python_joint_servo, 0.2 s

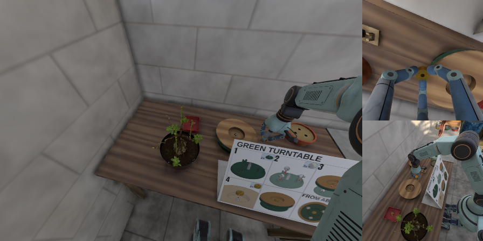R joints 9 24 90 1 55 -92, 506 -85 110, 0 -1 -100, 13 99 -1, 23, tips 0 -19 146, 17 10 146, -18 10 146. Torso joints 198. Base. Camera 52 231 644, 64 17 -75, 26 -96 0
arm.servo_j([0.160, 0.425, 1.576, 0.024, 0.954, -1.610])
arm.gripper.move(0.023)
arm.move_thumb(0.000, -0.019, 0.146)
arm.move_index(0.017, 0.010, 0.146)
arm.move_middle(-0.018, 0.010, 0.146)
torso.move(0.198)
base.move(0.000, 0.000, 0.000)

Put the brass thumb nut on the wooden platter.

arm.servo_j([0.097, 0.410, 1.571, 0.014, 0.970, -1.951])
arm.gripper.move(0.009)
arm.move_thumb(0.000, -0.011, 0.142)
arm.move_index(0.007, 0.005, 0.142)
arm.move_middle(-0.007, 0.003, 0.141)
